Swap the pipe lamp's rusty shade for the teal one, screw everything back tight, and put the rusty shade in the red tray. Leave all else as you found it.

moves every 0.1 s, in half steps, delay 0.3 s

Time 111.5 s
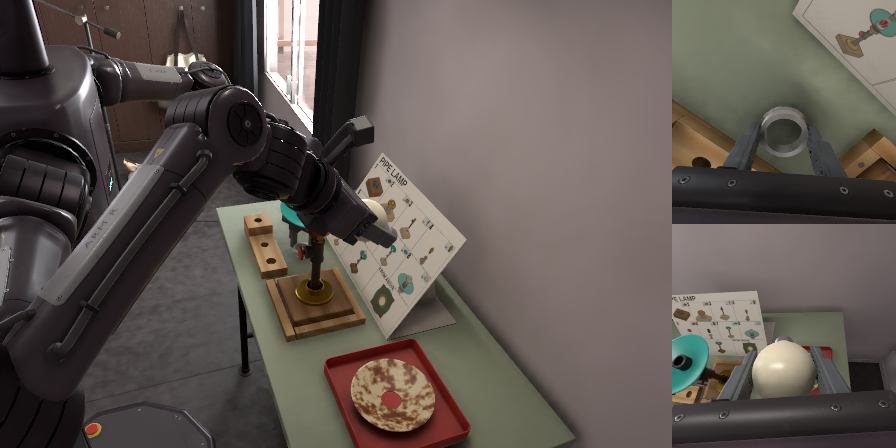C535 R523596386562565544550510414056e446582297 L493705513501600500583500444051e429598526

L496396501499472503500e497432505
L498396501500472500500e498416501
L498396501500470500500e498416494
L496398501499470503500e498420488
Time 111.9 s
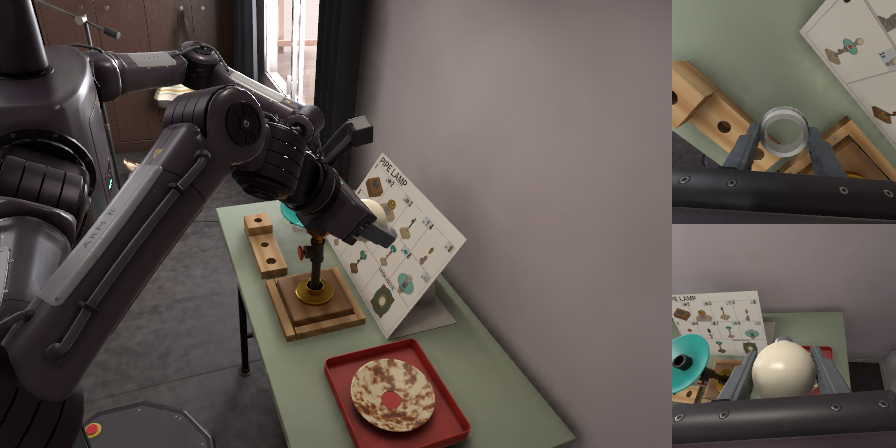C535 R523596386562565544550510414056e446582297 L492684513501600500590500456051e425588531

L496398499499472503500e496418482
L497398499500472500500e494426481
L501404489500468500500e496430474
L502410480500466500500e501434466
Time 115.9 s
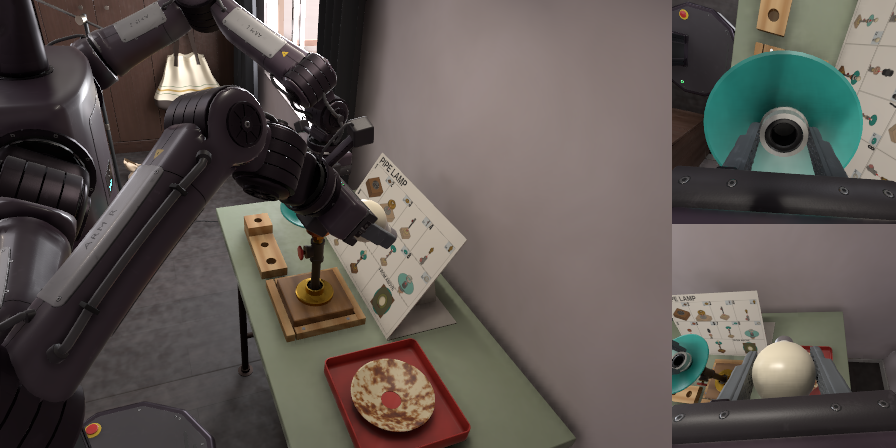C535 R523596386562565544550510414056e446582298 L503641466500600500587500550051e439549500

L496500499500602500500e498492488
L496500499498602501500e503502495
L496500501498602501500e504506499
L496500501500600500500e503502495
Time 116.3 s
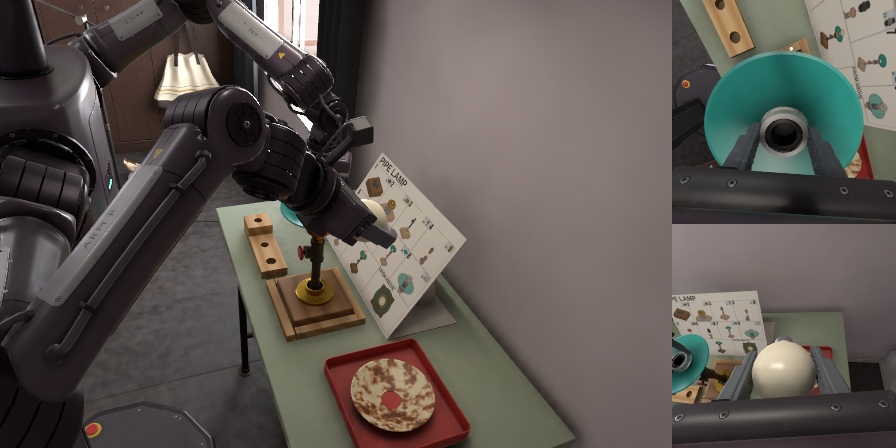C535 R523596386562565544550510414056e446582298 L503641466500600501598500480051e437543496

L496500499500600500500e503502495
L496500499500602500500e504504499
L496500501500602500500e505504496
L496500501498602501500e503504497
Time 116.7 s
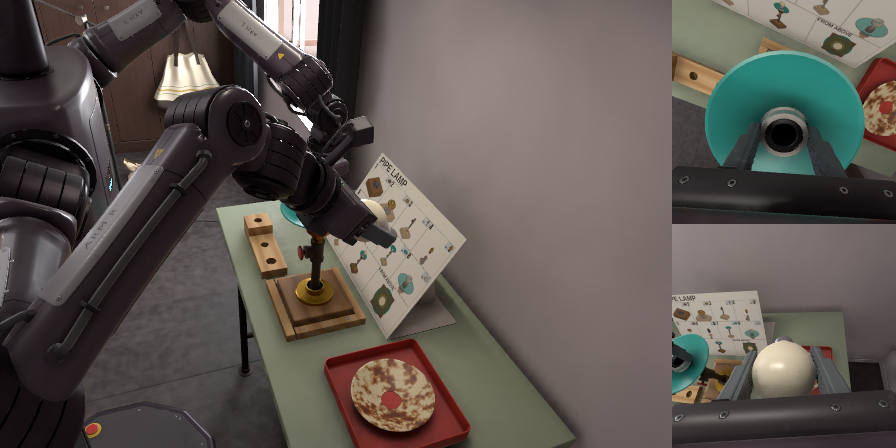C535 R523596386562565544550510414056e446582298 L503642466500600500555500417051e437543496

L496500499500602500500e506506498
L496500499500600500500e506506498
L496500501498600501500e504502494
L496500501500602500500e504502494
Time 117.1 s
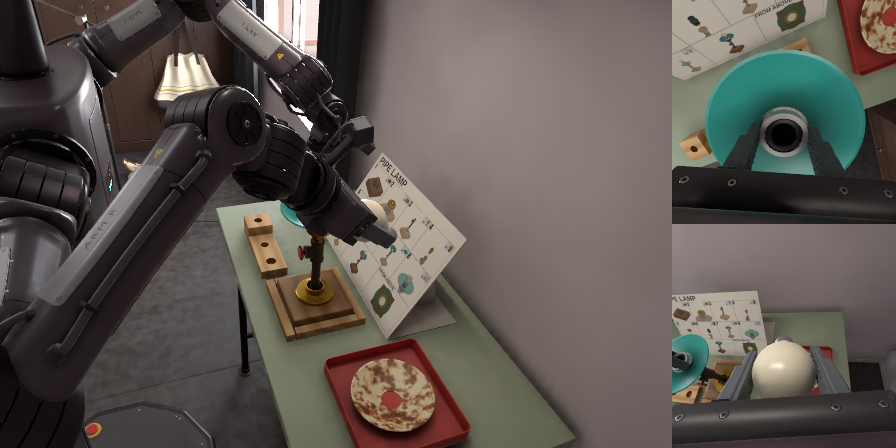C535 R523596386562565544550510414056e446582298 L503642466500600500480500402051e437543496

L496500499500602500500e505506496
L496500501501600502500e504504494
L496500501501600502500e504504494
L496500501498602501500e505506496
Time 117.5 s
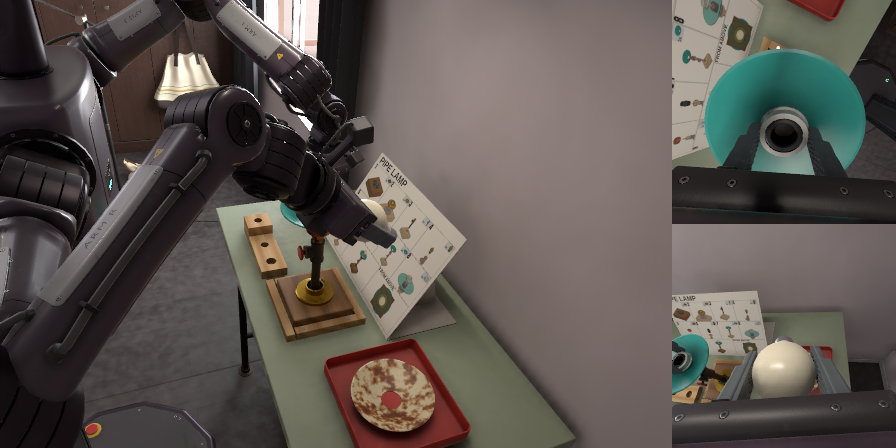C535 R523596386562565544550510414056e446582298 L503642466501600501417501445051e437543496

L496500501498602501500
L496500501501594502513
L496500501503558501500
L496500501500520500500
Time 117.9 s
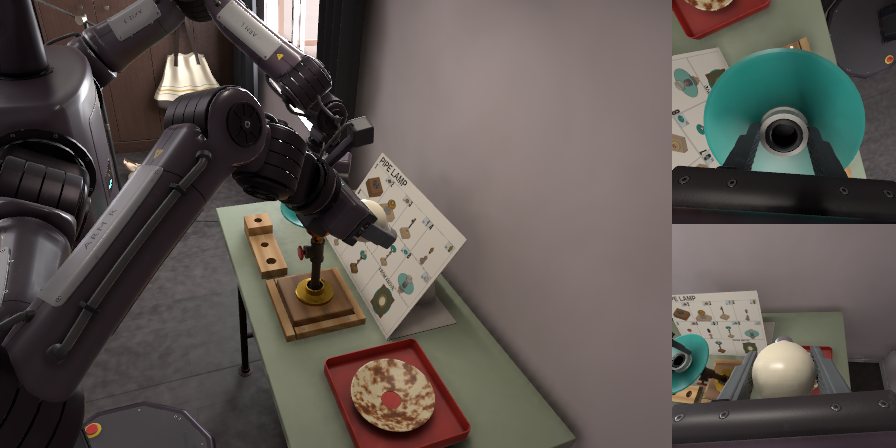C535 R523596386562565544550510414056e446582298 L503642466501600500402500520051e437543496

hold
hold
hold
hold
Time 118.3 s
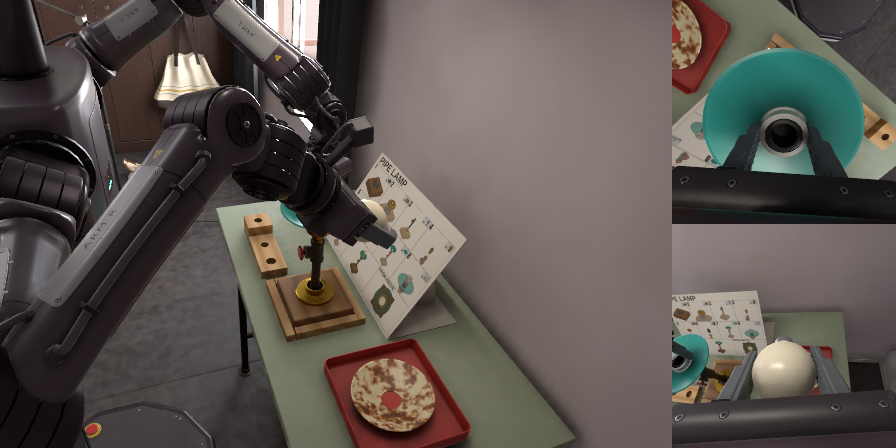C535 R523596386562565544550510414056e446582298 L503642466500600500421500561051e436540493

L496498501
hold
hold
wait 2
L498498501500456500500
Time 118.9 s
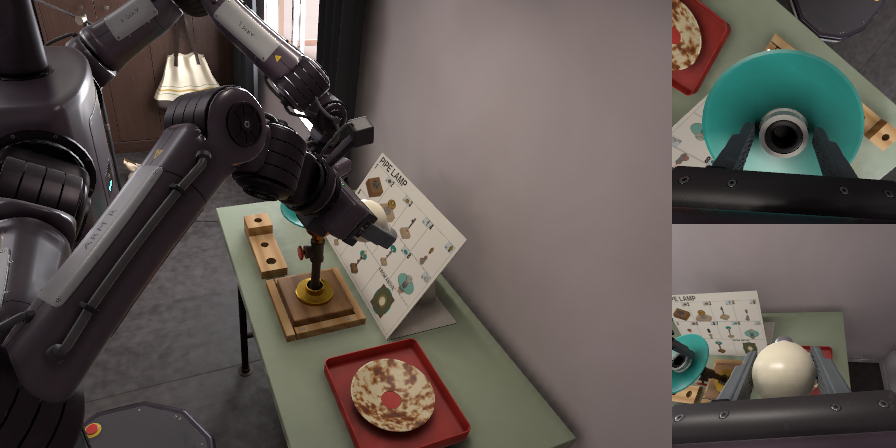C535 R523596386562565544550510414056e446582298 L503642466500600500421500561064e436540493

L498498501500412500500
L497500503500398500500
L497500503500398500500
L496498501500398500500
L496498501500398500500
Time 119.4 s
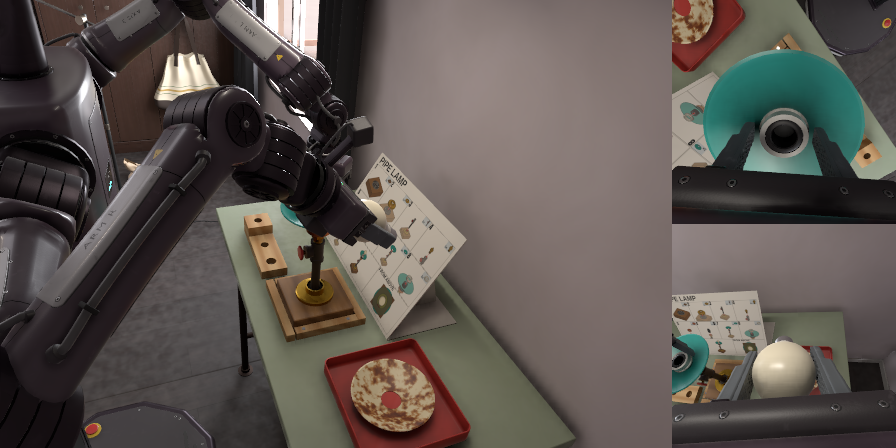C535 R523596386562565544550510414056e446582298 L503642465500600500405500531064e437543495

L496500501502400499500
L496500501502400499500
L496498499499398498500
L496498501499398498500e505512503
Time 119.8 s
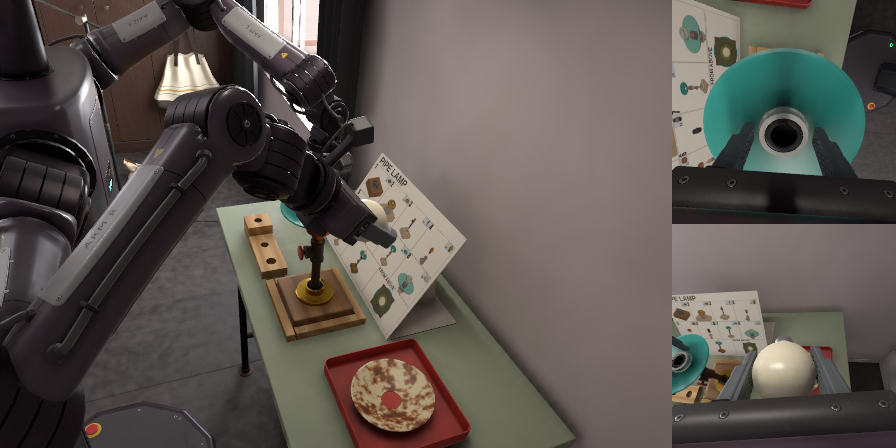C535 R523596386562565544550510414056e446582298 L503642466500600500411500455064e439548500

L497500503500398500500e504500492
L497498499500398500500e506502492
L497498499500398500500e503500495
L496500501500398500500e503502495
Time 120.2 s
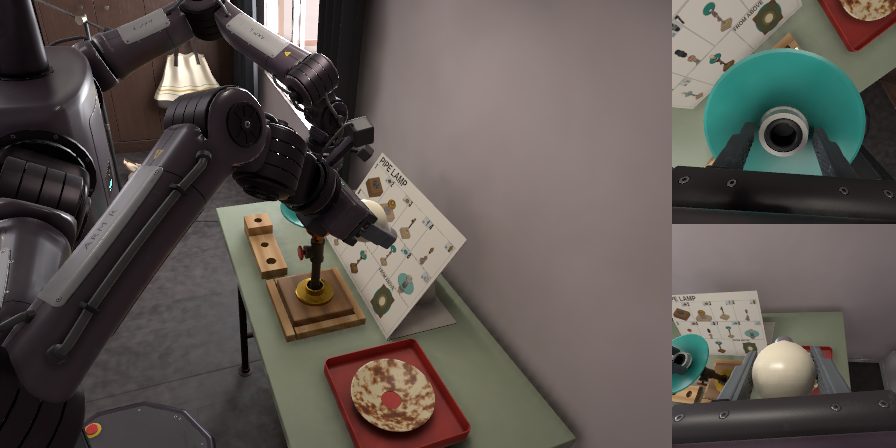C535 R523596386562565544550510414056e446582298 L503642466500600500469500405064e440553503

L497498503500398500500e503502495
L497498503500398500500e504506499
L497498503502398499500e503504497
L496500501502400499500e503500495
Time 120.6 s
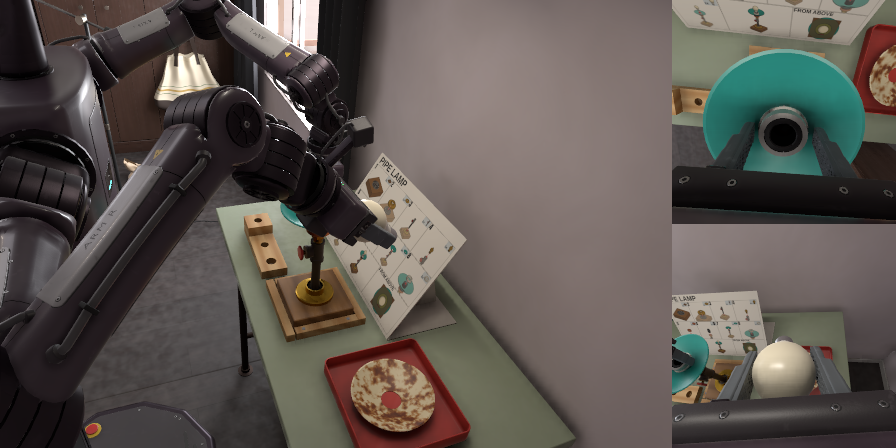C535 R523596386562565544550511414056e446582298 L503642465500600500546500411064e440553502

L496498499500400500500e503502497
L496498499499398498500e503500495
L496500501499398498500e503502495
L497498503500398500500e504502494
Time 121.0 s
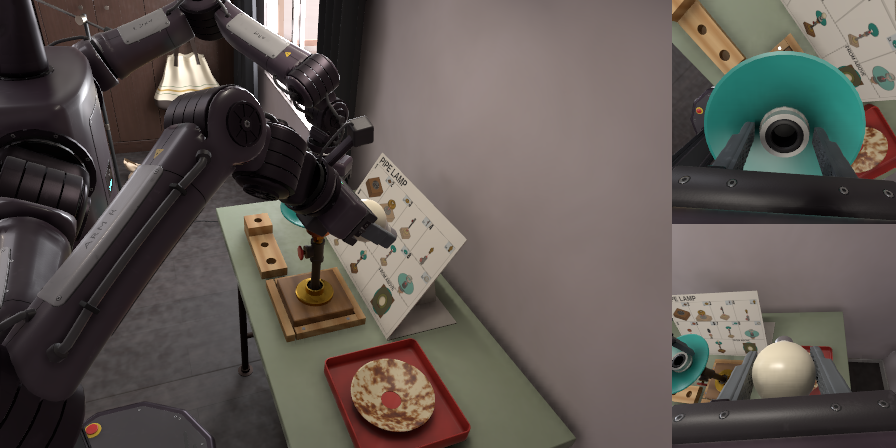C535 R523596386562565544550510414056e446582298 L503642466500600501595500470064e440553502

L497498503500398500500e504500492
L496500501500398500500e504504494
L496500499500398500500e504504494
L498498501500398500481e503506497
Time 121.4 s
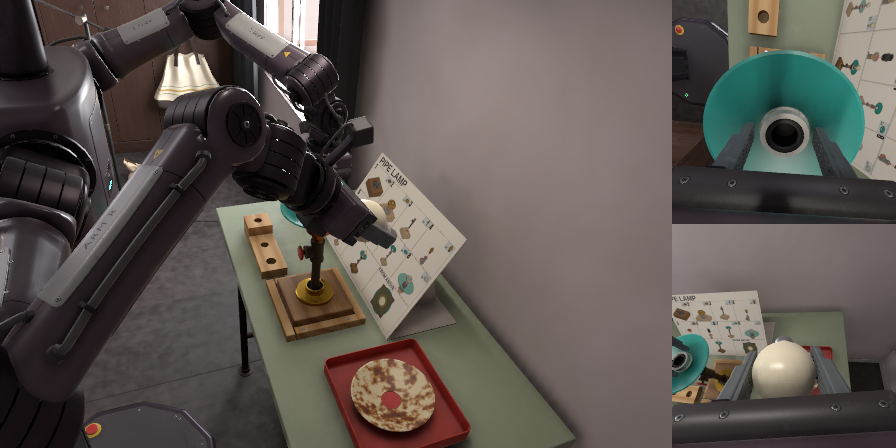C535 R523596386562565544550510414056e446582298 L503642466500600500589500546064e440553502

L496498501499398498500e503504497
L496498501499406498500
L496498501500442500500e506508498
L496500501500480500500
